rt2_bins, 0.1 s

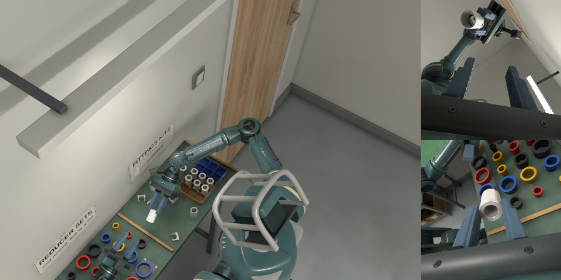R 449 -2 199, -8 80 -59, 95 -12 -30, 30. L 445 149 200, -1 -94 33, 63 25 74, 45. Base. Camera -111 683 1764, 29 -55 -78, -83 -55 8

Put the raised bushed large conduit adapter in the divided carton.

0 129 115 123 116 124 135 211 128 128 128 127 165 115 152 128 128 128
